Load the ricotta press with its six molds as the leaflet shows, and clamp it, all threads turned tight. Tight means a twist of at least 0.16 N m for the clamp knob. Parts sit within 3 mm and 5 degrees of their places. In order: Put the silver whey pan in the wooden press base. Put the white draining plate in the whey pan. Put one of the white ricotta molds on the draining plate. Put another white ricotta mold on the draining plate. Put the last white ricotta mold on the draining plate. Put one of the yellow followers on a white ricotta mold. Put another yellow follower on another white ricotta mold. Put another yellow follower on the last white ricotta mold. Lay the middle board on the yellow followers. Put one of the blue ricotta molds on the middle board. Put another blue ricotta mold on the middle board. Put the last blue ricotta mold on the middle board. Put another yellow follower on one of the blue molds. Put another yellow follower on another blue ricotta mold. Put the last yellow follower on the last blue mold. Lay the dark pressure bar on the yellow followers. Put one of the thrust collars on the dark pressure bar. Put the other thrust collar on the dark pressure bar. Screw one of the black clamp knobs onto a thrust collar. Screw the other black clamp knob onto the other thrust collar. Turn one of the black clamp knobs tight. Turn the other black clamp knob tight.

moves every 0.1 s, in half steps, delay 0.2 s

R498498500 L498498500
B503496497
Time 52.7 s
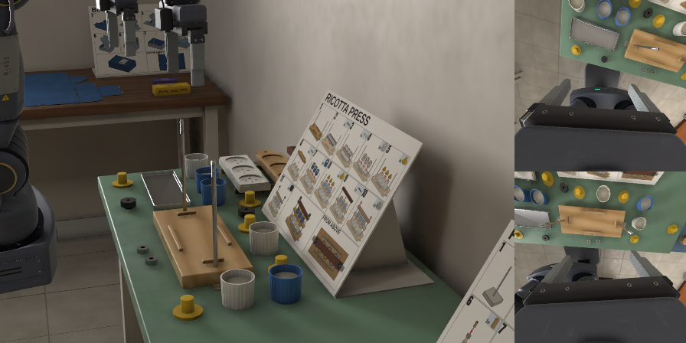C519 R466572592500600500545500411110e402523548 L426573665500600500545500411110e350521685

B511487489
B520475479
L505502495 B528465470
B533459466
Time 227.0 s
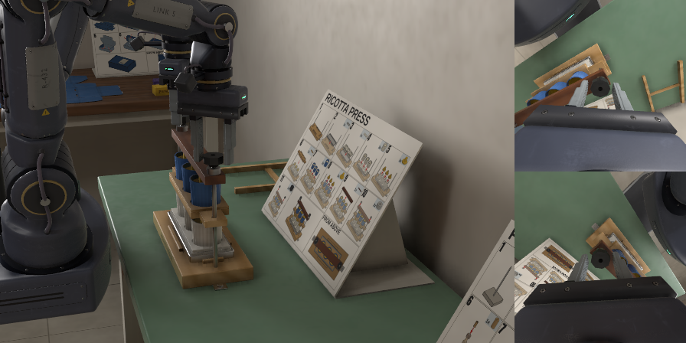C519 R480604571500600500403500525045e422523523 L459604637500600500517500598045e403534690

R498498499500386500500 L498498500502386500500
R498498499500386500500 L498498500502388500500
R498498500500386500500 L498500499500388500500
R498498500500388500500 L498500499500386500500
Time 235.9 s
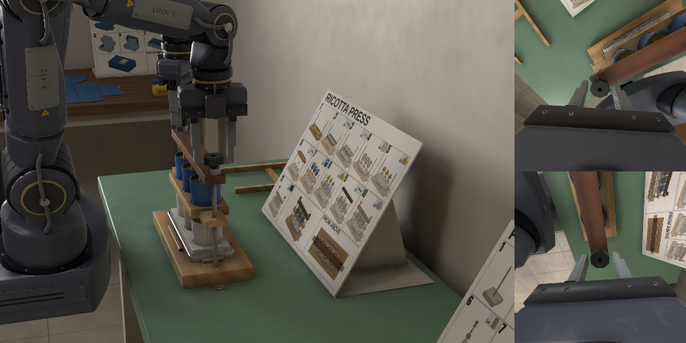C519 R480604570500600500595500531045e422523523 L459604637500600500480500402045e394525676

R498500500500388500500 L498498500500404500500
R498498499498388500500 L498498499500404500500
R498498500500390500500 L498500500500406500500
R498498500500422500500 L498498500500434500500
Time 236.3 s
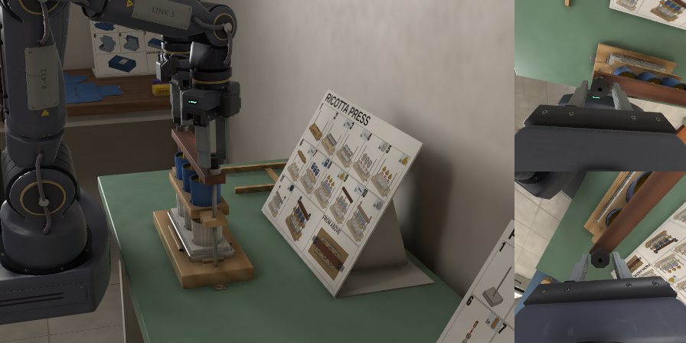C519 R480604570500600500540500592045e422523523 L459604637500600500550500413045e394524674

R498498499500472500476 L498498499500476500476
hold
R498500500
hold
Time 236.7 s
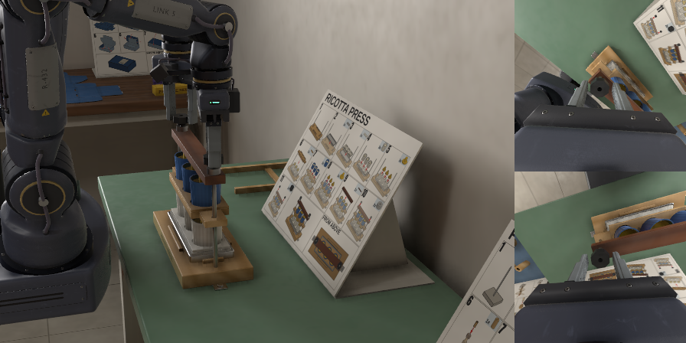C519 R480604570500600500486500599045e422523523 L459604637500600500584500445045e393523673

hold
hold
R498500499500502500500 L500500500500502498500
R498500499500536498500 L500500500500528498500
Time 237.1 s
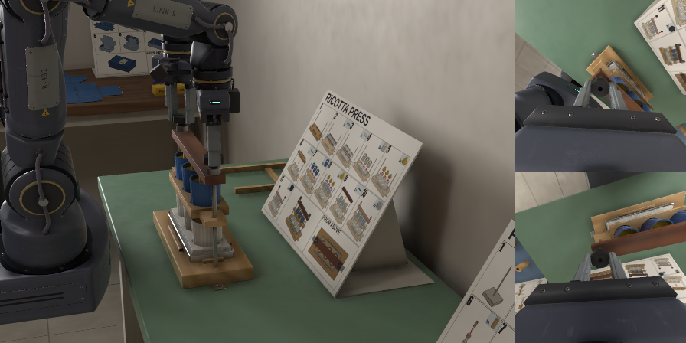C519 R480604571500600500486500599032e422523523 L459604637499600500584501445033e393523673

R498500499500578498500 L500500500500560498500
R498500499500602500500 L500500500500576498500
R498500499500606500500 L500500498500580498500
R498500500500608498500 L500500498500584498500
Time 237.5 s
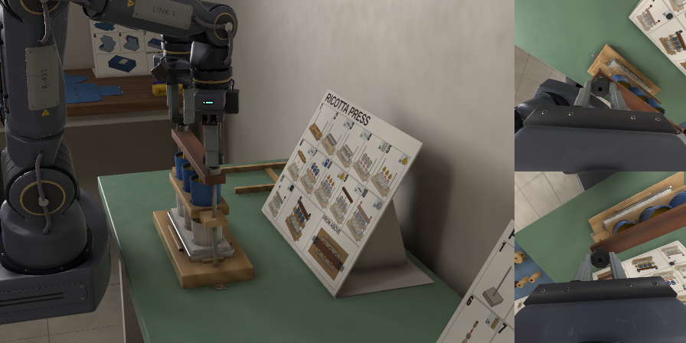C519 R480604570500600500515500599032e422523523 L459604637499600500570500428032e393523674

R498500500500608498500 L500500498500584500500
R498500500500608498500 L500500498498582500500
R498500500500606500500 L500500498498582499500e505506513
R498500500500606500500 L500500498498582499500
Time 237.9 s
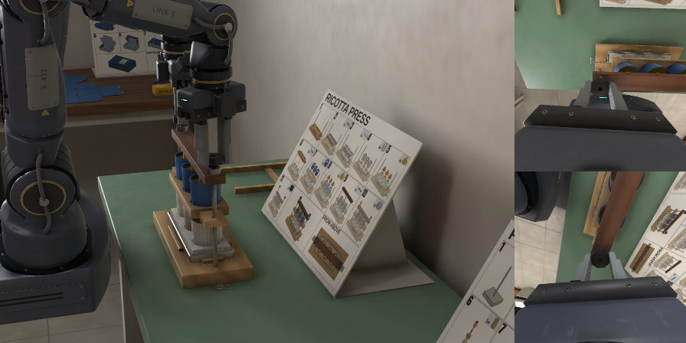C519 R480604570500600500581500558032e422523523 L459604638499600501516501401032e394524675

R498500500500606498500 L500500498498580500500
R498500500500606500500 L500500498498580500500
R500500500500606500500 L500500498498582500500
R500500500500606498500 L500500498498582500500
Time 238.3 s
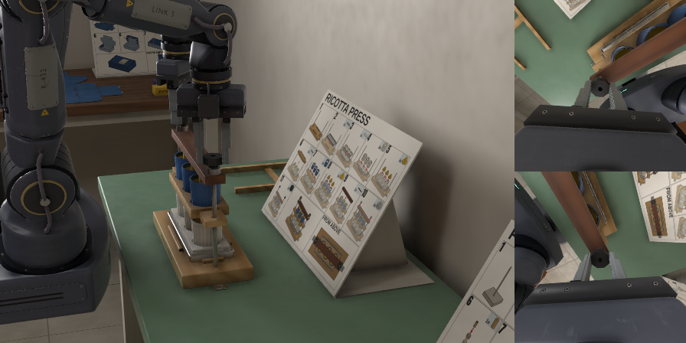C519 R479604570500600500598500482032e422523523 L459604638500600501457500410032e395525677

R500500500500606500500 L500500498498582500500
R500500500500606500500 L500500498498582500500
R500500500500608498500 L500500498498582500500
R500500500500610500500 L500500498498582500500
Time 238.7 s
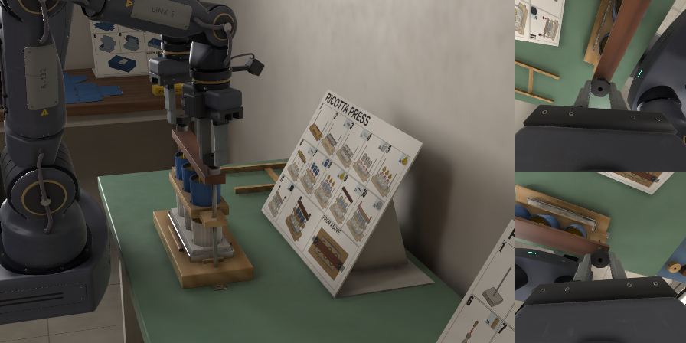C519 R479604570500600500556500417032e422523523 L459604638500600501413500451032e396526678

R500500500500606500500 L500500498498580500500
R500500500500606498500 L500500498499580502500
R500500500500606500500 L500500498500582502500
R500500498500608500500 L500500498500582502500e513510517
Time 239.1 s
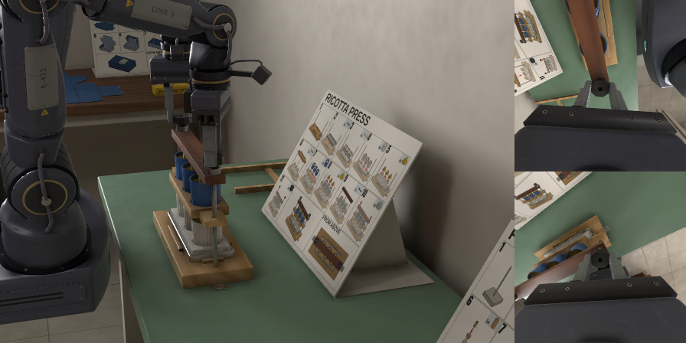C519 R479604571500600500479500402032e422523523 L459604638500600500400500510032e396527680

R500500498500610498500 L500500498500582502500
R500500498500608500500 L498500499500582502500
R500500498500606500500 L498500499500582500500
R500500498500590498500 L498500499500574500500
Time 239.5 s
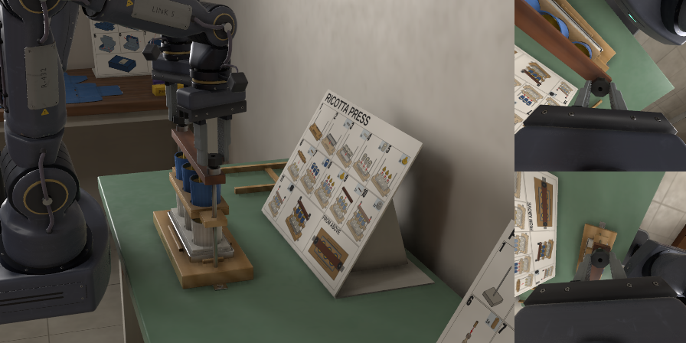C519 R479604571500600500415500447032e422523523 L459604638500600500424500565032e398528683

R500500498500574500500 L498500499500564502500
R500500498500558500500 L498500499500556500500
R500500498500548498500 L498500499500548500500
R500500498500540500500 L498500499500538502500
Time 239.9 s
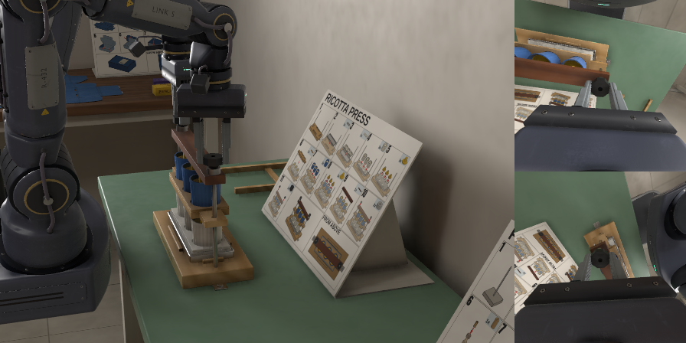C519 R479604571500600500401500512032e422523523 L459604638500600500469500595032e399530686

R500500498500534500500 L498500499500534500500
R500500498500526498500 L498500499500526500500e509510512
R500500498500520500500 L498500499500520500500
R498500499500512500500 L498500499500512500500
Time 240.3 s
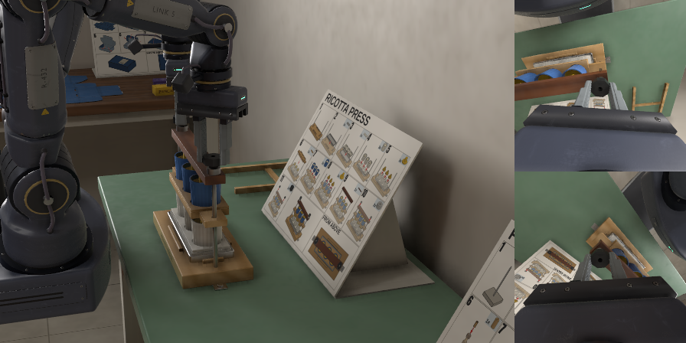C519 R479604571500600500409500541032e422523523 L459604638500600500498500600032e400531687

hold
hold
hold
hold
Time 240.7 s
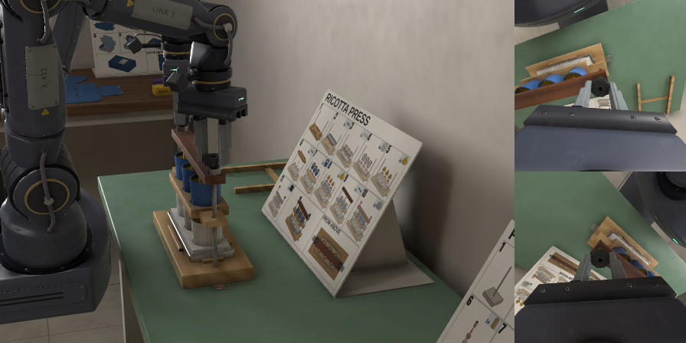C519 R480604571500600500413500549032e422523523 L459604637500600500507500600032e401532689

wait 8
R498500499500500500518 L498500499500502500518
hold
hold
hold
hold
hold
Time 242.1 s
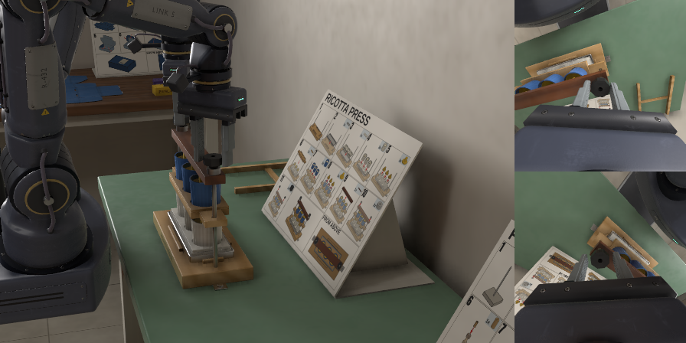C519 R479604570500600500413500549050e422523523 L459605637500600500508500600044e401532689

R500492500 L500494500
R498478500 L500478500500498500500
R500464498 L499462504
R503452487 L494452516
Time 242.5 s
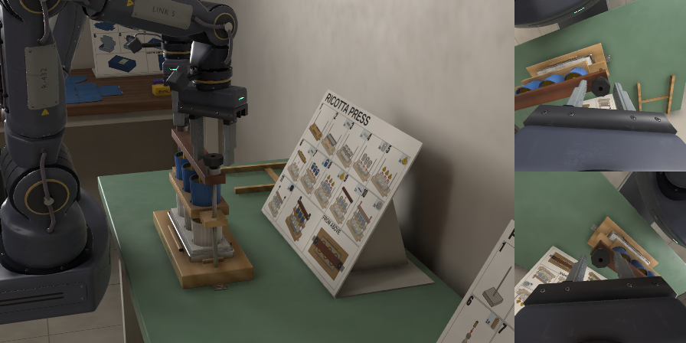C519 R480603570500600500413500549050e422523523 L459604637500600500508500600050e401532689

R507444471 L490444532
R512434451 L483434548
R516432440 L480434557
R514444443 L479446555
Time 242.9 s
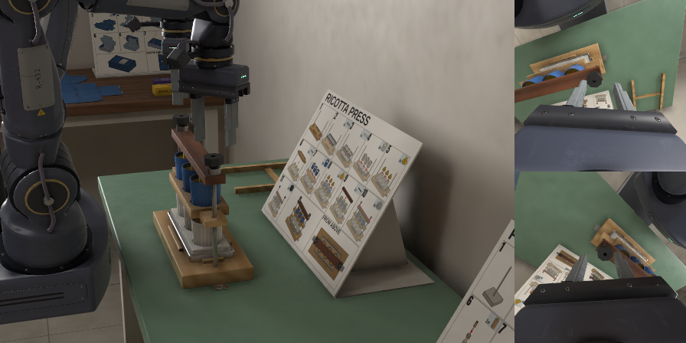C519 R481592566500600500413500549050e418523521 L458593642500600499507501600050e395530687

R511466456 L484466543
R507488471 L491488529
R504500484 L494500516
L496502507
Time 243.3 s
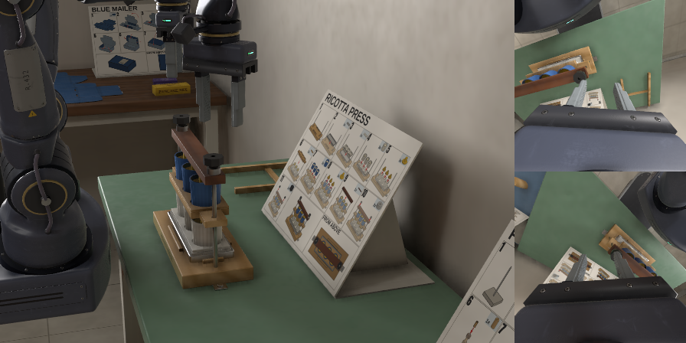C519 R484582555500600500413500549050e414523520 L455583653500600499507501600050e383526683

hold
hold
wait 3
L496500501
hold
